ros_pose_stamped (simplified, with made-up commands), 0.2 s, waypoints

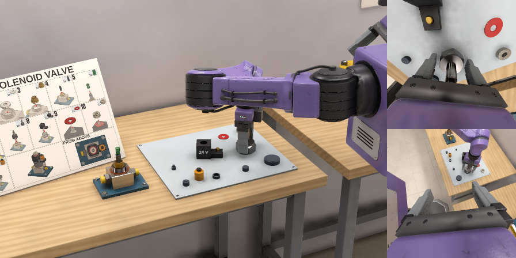R 304 28 1173, 19 72 -67, 98 -13 14, 94. L 500 262 872, 0 0 -100, 83 -55 0, 69. Base. Camera -1035 912 1782, 85 -27 -46, -31 -95 -2
right_pose: {position: {x: 0.3045, y: 0.0283, z: 1.1730}, orientation: {x: -0.669, y: -0.623, z: -0.342, w: 0.217}}
right_gripper: {position: 0.0940}
left_pose: {position: {x: 0.5002, y: 0.2618, z: 0.8724}, orientation: {x: -0.881, y: -0.474, z: 0.002, w: 0.001}}
left_gripper: {position: 0.0692}
base: {forward: 0.0000, left: 0.0000, turn_left: 0.000}

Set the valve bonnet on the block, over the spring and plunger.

right_pose: {position: {x: 0.3044, y: 0.0284, z: 1.1731}, orientation: {x: -0.669, y: -0.623, z: -0.342, w: 0.217}}
left_pose: {position: {x: 0.5002, y: 0.2618, z: 0.8722}, orientation: {x: -0.881, y: -0.474, z: -0.002, w: -0.001}}
left_gripper: {position: 0.0462}
base: {forward: 0.0001, left: 0.0000, turn_left: 0.000}
